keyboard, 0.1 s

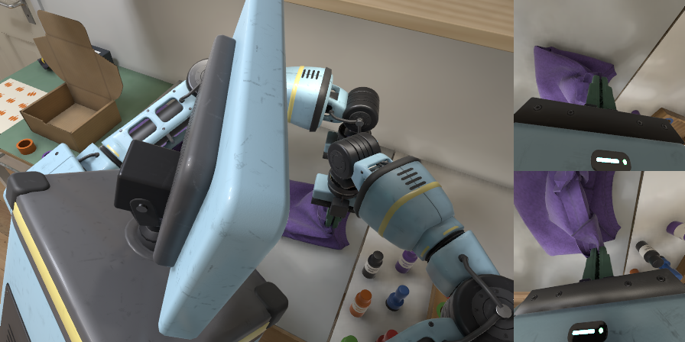R 179 648 438, -1 100 0, 97 1 -26, 3. L 220 645 565, 0 100 0, 96 0 -27, 3. Base. Camera 743, 1 74 67, 100 -2 0

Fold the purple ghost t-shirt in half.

R> d4 f6 s1 x3 L> d4 f5 s1 x3
